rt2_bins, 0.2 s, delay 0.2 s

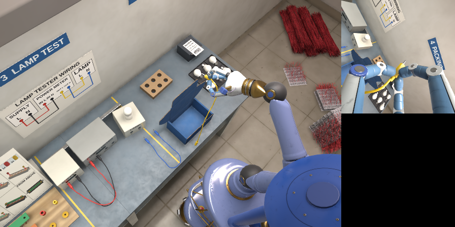R 438 61 581, 81 35 -47, 56 -70 45, 9, tips 0 -14 131, 8 5 131, -11 8 132. Base. Camera 68 539 1437, 33 -29 -90, -54 -84 7

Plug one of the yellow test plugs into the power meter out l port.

0 129 167 124 126 133 128 255 128 127 128 129 128 128 127 128 129 128 128 128
